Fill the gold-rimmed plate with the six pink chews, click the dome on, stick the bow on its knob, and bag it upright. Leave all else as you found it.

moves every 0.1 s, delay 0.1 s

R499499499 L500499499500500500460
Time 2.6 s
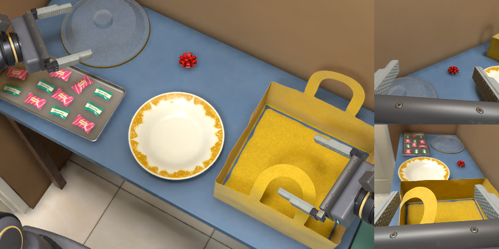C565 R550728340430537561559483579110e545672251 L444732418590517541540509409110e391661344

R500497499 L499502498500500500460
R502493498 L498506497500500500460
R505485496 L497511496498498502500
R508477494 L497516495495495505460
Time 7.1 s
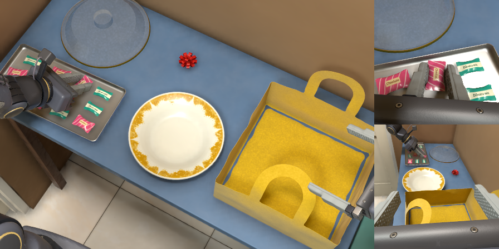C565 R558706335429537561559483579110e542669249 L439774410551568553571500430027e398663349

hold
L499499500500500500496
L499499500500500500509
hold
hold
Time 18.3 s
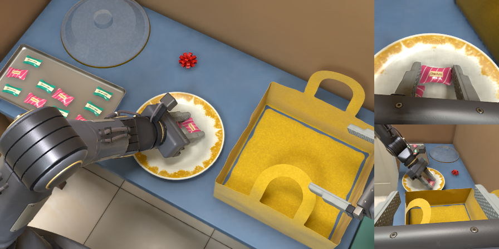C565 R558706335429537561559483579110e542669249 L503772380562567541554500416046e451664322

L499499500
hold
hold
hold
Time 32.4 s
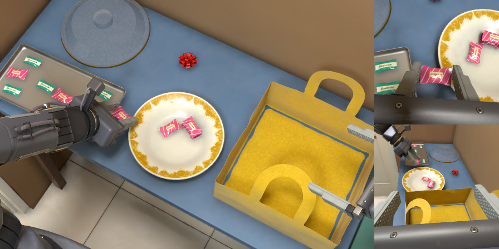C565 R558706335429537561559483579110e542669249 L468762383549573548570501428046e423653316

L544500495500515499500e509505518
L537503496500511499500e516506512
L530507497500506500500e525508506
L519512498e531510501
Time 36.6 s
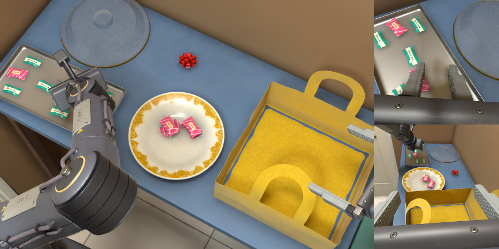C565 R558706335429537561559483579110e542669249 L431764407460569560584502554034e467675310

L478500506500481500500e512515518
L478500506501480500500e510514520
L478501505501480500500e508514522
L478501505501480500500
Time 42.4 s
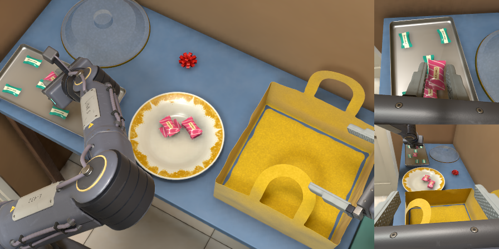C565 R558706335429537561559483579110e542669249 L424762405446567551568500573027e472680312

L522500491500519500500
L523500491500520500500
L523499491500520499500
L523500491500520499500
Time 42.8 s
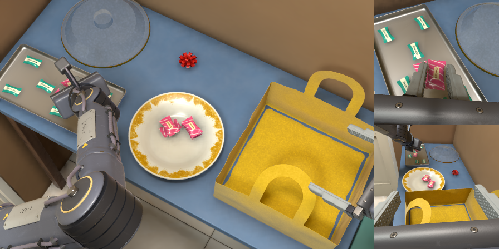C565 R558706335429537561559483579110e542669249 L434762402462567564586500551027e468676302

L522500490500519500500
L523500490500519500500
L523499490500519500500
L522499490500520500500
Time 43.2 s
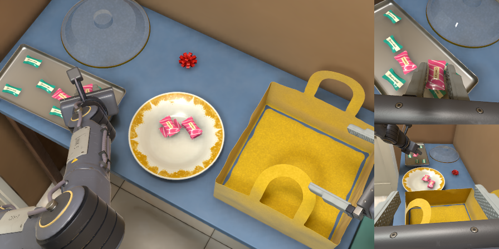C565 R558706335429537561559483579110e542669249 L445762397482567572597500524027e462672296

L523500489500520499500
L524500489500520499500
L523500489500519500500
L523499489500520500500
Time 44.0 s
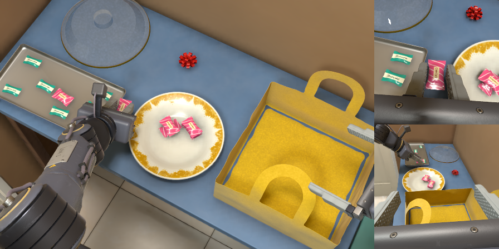C565 R558706335429537561559483579110e542669249 L465762388525567570594500467027e451664295

L522500487500520499500
L523499487499520500500
L523499487500520500500
L524499486500519500500
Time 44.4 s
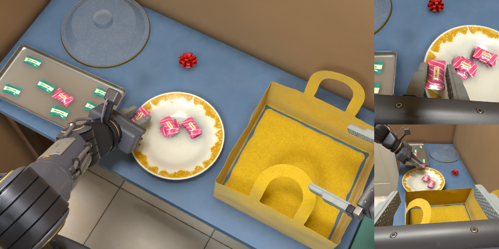C565 R558706335429537561559483579110e542669249 L475762382544567560580500441027e446660300

L527500483500519500500
L530500482500517499500
L532501481500514499500
L528506483499509500500
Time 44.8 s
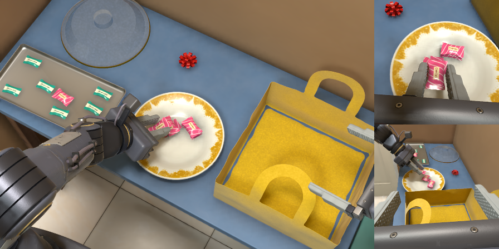C565 R558706335429537561559483579110e542669249 L487762375559567546561500421027e443658305

L521512487500504500500
L513518492
L507519496
L502517499
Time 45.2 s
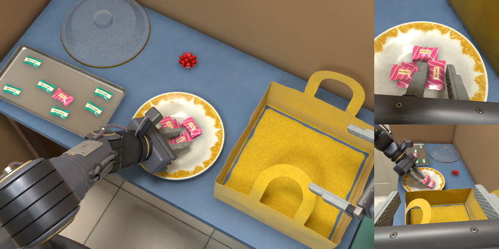C565 R558706335429537561559483579110e542669249 L497767369562567541555500416027e451663302

L499514499500500500510
L498507500500500500508
L498502500
hold
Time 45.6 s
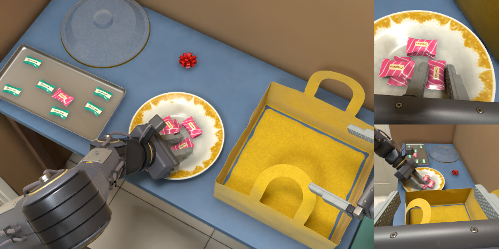C565 R558706335429537561559483579110e542669249 L498773369562567541555500416033e459668302

hold
hold
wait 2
L499494499
L497488499
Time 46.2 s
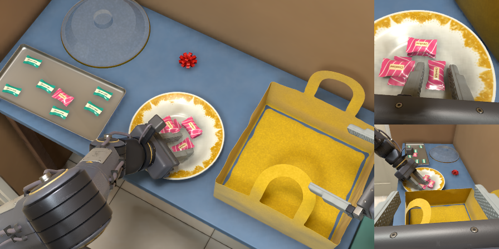C565 R558706335429537561559483579110e542669249 L498773369562567541555500416035e459668302

L492478500
L486472502
L477477507499495500500
L470487513499490500500
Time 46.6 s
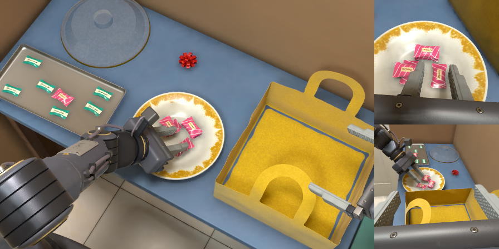C565 R558706335429537561559483579110e542669249 L494763370562567541555500417035e448661302

L471495515500486500500
L474500514500482500500
L478501513500480500500
L479501512500480500500
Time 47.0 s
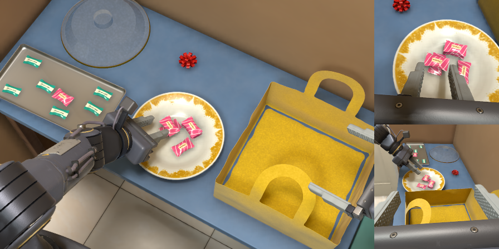C565 R558706335429537561559483579110e542669249 L483762376551567553573499431035e443659300

L479501511500480500500
L479501510500480500500
L479501510500480500500
L479501510500480500500
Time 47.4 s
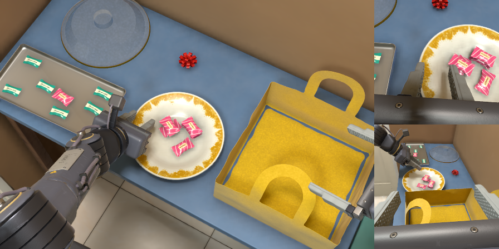C565 R558706335429537561559483579110e542669249 L474762381533568566590499456035e448663292

L480501509500481500500
L480500509500481500500
L479500509500480500500
L478501509500480500500
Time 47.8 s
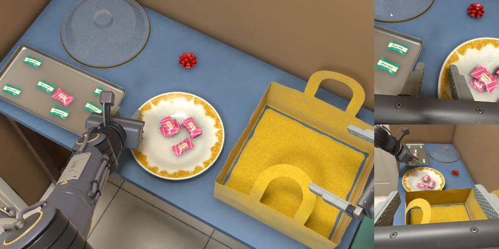C565 R558706335429537561559483579110e542669249 L466763385513568572598499483035e454667287

L478501509500480500500
L479501508500480500500
L479501508499480500500
L479501508499481500500
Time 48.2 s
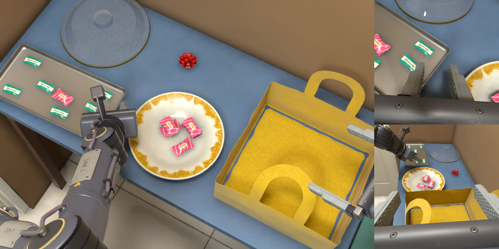C565 R558706335429537561559483579110e542669249 L457763389492568573599499512035e460672286

L479501508500480500500
L479501507500480501500
L479501506500481500500e515513510
L479501507500480500500e515513513
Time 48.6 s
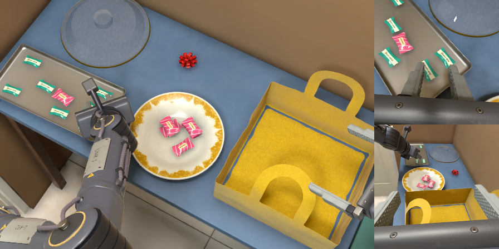C565 R558706335429537561559483579110e542669249 L449764392471568567591500541035e465676290

L479501507500480500500e514512516
L479501506499481500500e513511518
L478501507499481500500e512510521
L477501508500481500500
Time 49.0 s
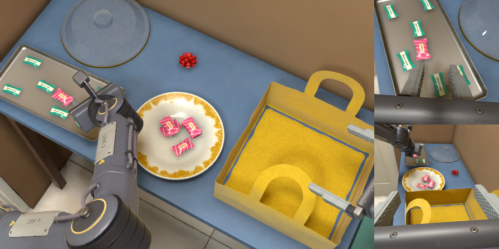C565 R558706335429537561559483579110e542669249 L440765395453569555576500565035e471681296

L475501509500483500500
L475501509500487500500
L479501508500492500500
L485501506500496500500
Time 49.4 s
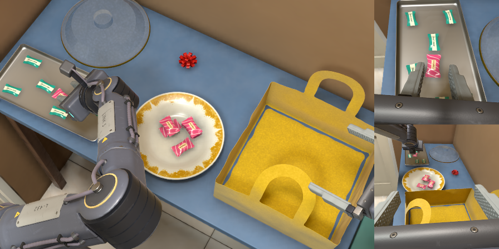C565 R558706335429537561559483579110e542669249 L430765399442569543559500580035e475684307

L492500503
hold
hold
hold
L498504501
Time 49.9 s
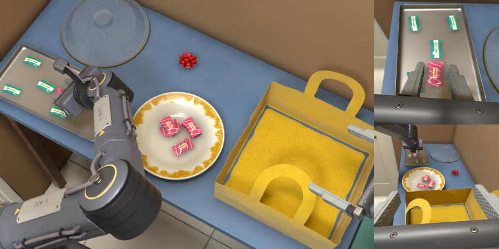C565 R558706335429537561559483579110e542669249 L428765400441569542558500582035e475684310

L497510503500501500500
L495514504
L495517504
L495515503
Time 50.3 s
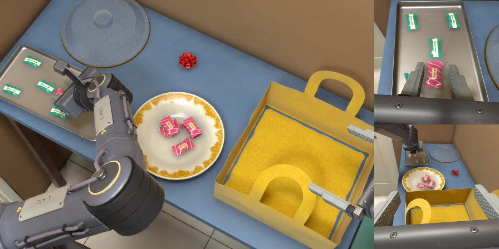C565 R558706335429537561559483579110e542669249 L427769401441569542559500581035e476686313

L496511502
L497506501
hold
hold
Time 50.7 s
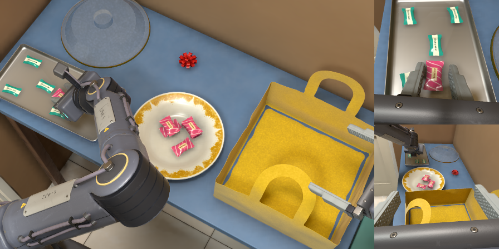C565 R558706335429537561559483579110e542669249 L425774402441569542559500581035e477688316

L499500499500500500497
hold
hold
hold
L499499500500500499497
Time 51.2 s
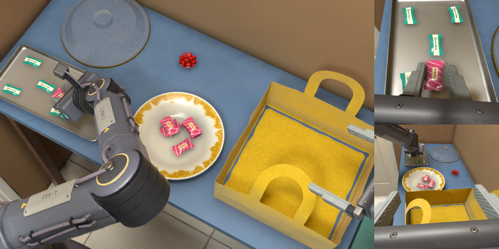C565 R558706335429537561559483579110e542669249 L425774402441569542559500581032e477689316

hold
L499500500500500500497
hold
hold
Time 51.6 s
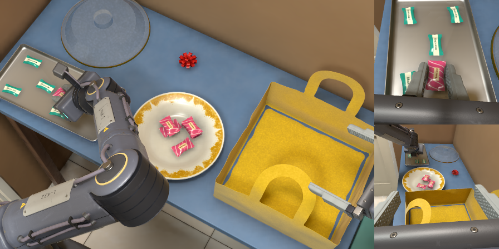C565 R558706335429537561559483579110e542669249 L425774402441569542559500581027e477688316

hold
L499495500
L499489500e499496494
L503479498
L508473495500501500500
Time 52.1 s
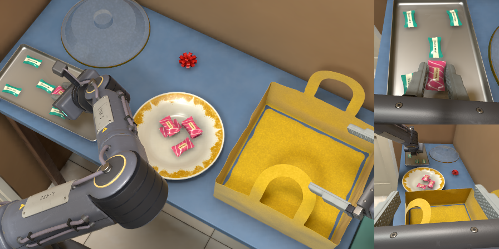C565 R558706335429537561559483579110e542669249 L426771402441569542559500581027e477687315

L517475491500505500500
L525484488501509500500
L527492489501513500500
L524497491500516500500
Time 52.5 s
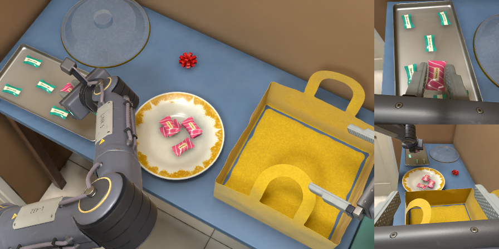C565 R558706335429537561559483579110e542669249 L434762398445568548566500575027e473682305

L521500492499518500500
L519500493500519500500
L519500494500519499500
L518500493500519500500
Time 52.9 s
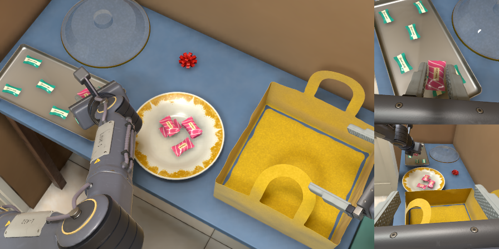C565 R558706335429537561559483579110e542669249 L444762395460568561583500555027e469678295

L518500493500519500500
L518500493500519500500
L519500493500519499500
L519499492500519499500
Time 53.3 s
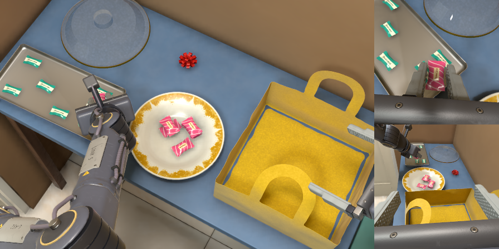C565 R558706335429537561559483579110e542669249 L452762392478569569596500530027e463674290

L519499492500519500500
L518499492500519500500
L518500492500519500500
L519500492500519499500
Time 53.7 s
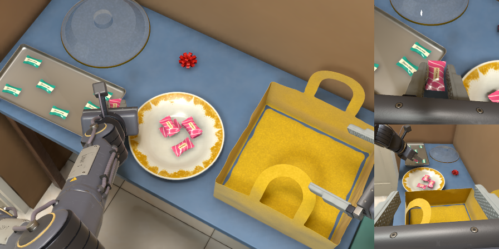C565 R558706335429537561559483579110e542669249 L460762389499569573600500502027e457670288

L519500492500518499500
L519499491500519500500
L518499490500519500500
L518499490500519500500e486489512
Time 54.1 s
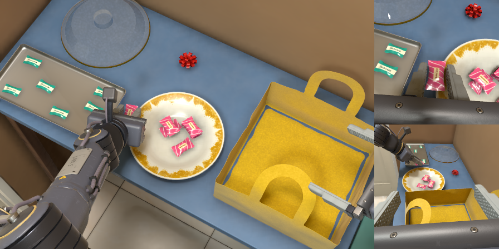C565 R558706335429537561559483579110e542669249 L469762385519569570597500474027e452666289

L519499491500519500500e486489515
L519500491500518499500e486489517
L518500490500518499500e487490518
L518499489500519500500e486490519
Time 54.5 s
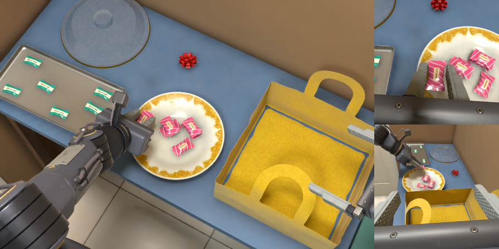C565 R558706335429537561559483579110e542669249 L477762381537568563586500449027e447661294

L518499489500519500500
L518499489500519500500
L521499488500519500500
L523500487500517500500
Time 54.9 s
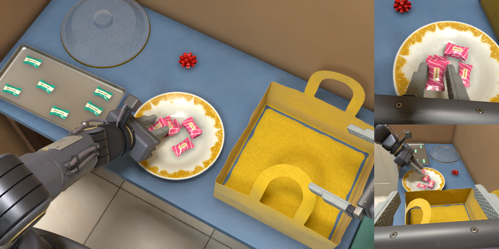C565 R558706335429537561559483579110e542669249 L485762376553569550568500427027e441658303

L525503485500514499500
L523507486499509499500
L518512489
L511516494500501500500
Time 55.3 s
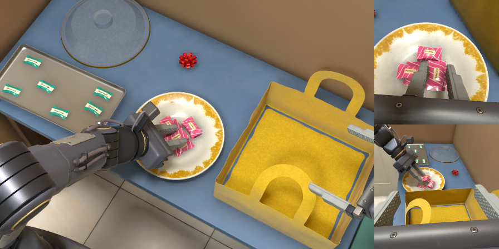C565 R558706335429537561559483579110e542669249 L496764370561568539554499416027e442658307

L504515497
L500512499500500500508
L498507500
hold
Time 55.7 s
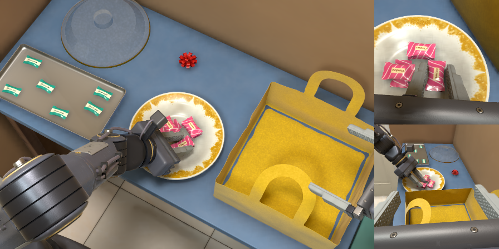C565 R558706335429537561559483579110e542669249 L498770369561569539554500416027e452663305

hold
hold
hold
L498494499
L497488499
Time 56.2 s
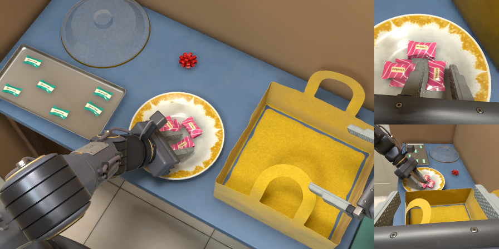C565 R558706335429537561559483579110e542669249 L498770369561569539554500416035e453664305

L495478500
L492471503500500500520
L486474513
L480481526500498500500
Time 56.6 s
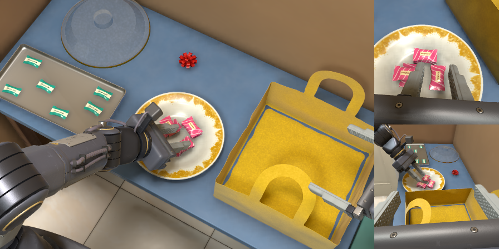C565 R558706335429537561559483579110e542669249 L496760370561569539554500416035e440657306

L474490539501495500500
L472496545501492499500
L469499549501490499500
L469500550501488499500
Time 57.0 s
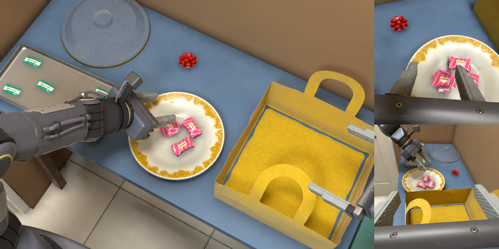C565 R558706335429537561559483579110e542669249 L485757387558568545561500421055e429654318

L468500550501487499500
L469499550501488499500
L469499550501488499500
L468499551501487499500
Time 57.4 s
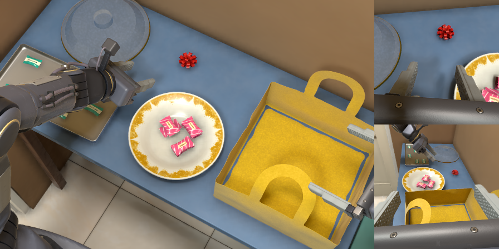C565 R558706335429537561559483579110e542669249 L472757408550567555574500433055e429656328

L468499550501487499500
L468499549501487500500
L469499548501488500500
L470499547501490499500
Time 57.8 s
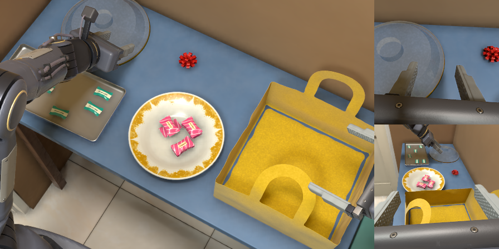C565 R558706335429537561559483579110e542669249 L459757430539566564585500448055e430660339

L473499541501493499500
L479499533501495500500
L485499523
L491499513
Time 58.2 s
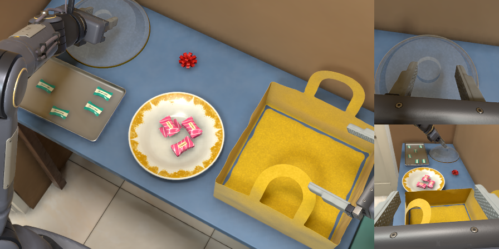C565 R558706335429537561559483579110e542669249 L450757447533565568590500456055e428664349

L495499505
hold
hold
L501504500
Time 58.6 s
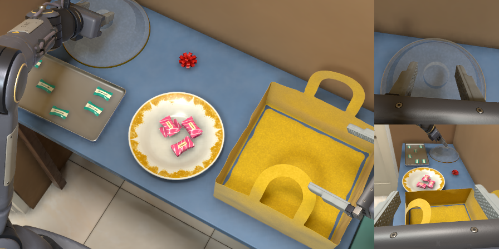C565 R558706335429537561559483579110e542669249 L448757449533565568590500456055e427666351

L502509502
L502513504
L502515504
L502514503
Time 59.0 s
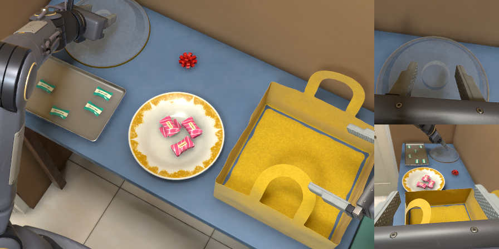C565 R558706335429537561559483579110e542669249 L449762450533565568590500456055e430668353

L501511502
L500506501
hold
hold
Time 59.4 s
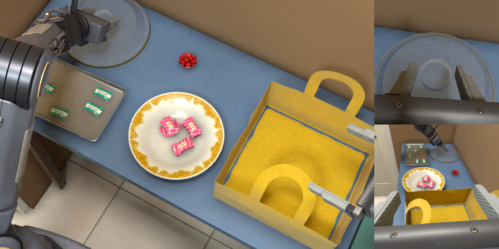C565 R558706335429537561559483579110e542669249 L450766451533565568590500456055e434671356

L499499500500500499497
hold
hold
L500499499500500500497
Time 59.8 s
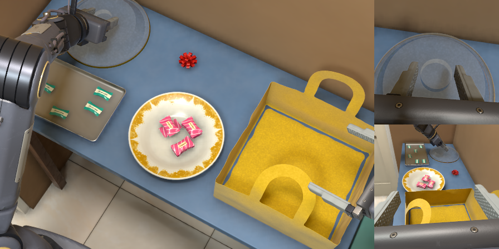C565 R558706335429537561559483579110e542669249 L449766451534565568590499456052e433671357

hold
L499499499501500500497
hold
L499500499500500500497
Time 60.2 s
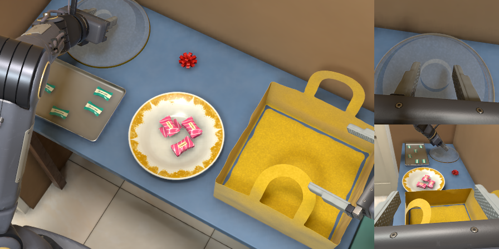C565 R558706335429537561559483579110e542669249 L449766451534564569590500456047e434671356

hold
L499500499500500500497
hold
L499500499500500500497
L500500500500500500497
hold
L500500500500500500497
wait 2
L499494500
